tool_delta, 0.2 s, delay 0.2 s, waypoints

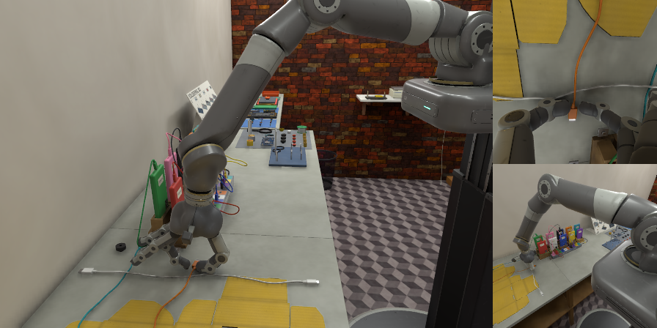R -131 528 748, -13 99 2, -98 -14 15, 13, tips 0 -19 158, 30 125 157, 0 17 160, -30 136 145. Base. Camera 1338, 0 34 94, 100 1 0

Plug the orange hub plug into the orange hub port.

R502497510508500494500t500500500m500500500r500497502 B500500501
